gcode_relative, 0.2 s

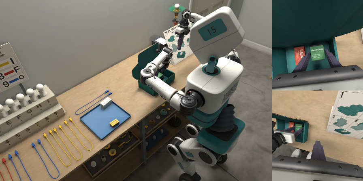R 473 -268 963, 1 18 -98, -1 -98 -18, 0. L 508 -69 793, 28 0 -96, 0 -100 0, 65. Base. Camera -308 919 1858, 54 -48 -69, -71 -71 -6

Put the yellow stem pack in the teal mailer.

T1 G91 G1 X0.0 Y0.0 Z0.0 A0.0 B0.0 C0.0 S0.1
T2 G91 G1 X-0.9 Y2.5 Z34.4
